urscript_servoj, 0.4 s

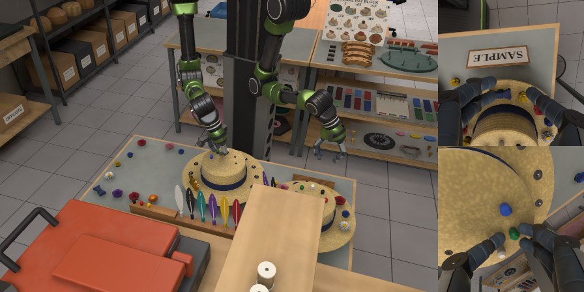R joints -42 6 103 23 -89 161, 344 91 150, -30 -12 -95, -33 -92 22, 17, tips 0 -16 146, 12 18 147, -12 18 146. L joints 60 -23 133 -20 -75 -150, 191 488 170, 0 0 -100, -3 100 0, 40, tips 0 29 146, 12 -28 146, -12 -28 146. Torso joints 731. Base. Camera 1324 677 1086, -67 -40 -62, -51 86 -1
servoj([-0.7276, 0.0977, 1.7999, 0.3956, -1.5456, 2.8129]) # right
rq_move(221) # right
set_thumb([0.000, -0.016, 0.146]) # right
set_index([0.012, 0.018, 0.147]) # right
set_middle([-0.012, 0.018, 0.146]) # right
servoj([1.0540, -0.3940, 2.3150, -0.3518, -1.3133, -2.6101]) # left
rq_move(175) # left
set_thumb([0.000, 0.029, 0.146]) # left
set_index([0.012, -0.028, 0.146]) # left
set_middle([-0.012, -0.028, 0.146]) # left
set_torso([0.731])
set_base([0.000, 0.000, 0.0000])

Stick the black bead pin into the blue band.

servoj([-0.6988, 0.1211, 1.8422, 0.3989, -1.6089, 2.8125]) # right
set_thumb([0.000, -0.017, 0.146]) # right
set_index([0.012, 0.016, 0.147]) # right
set_middle([-0.012, 0.017, 0.146]) # right
set_middle([-0.012, -0.028, 0.147]) # left
set_base([0.000, 0.000, 0.0001])
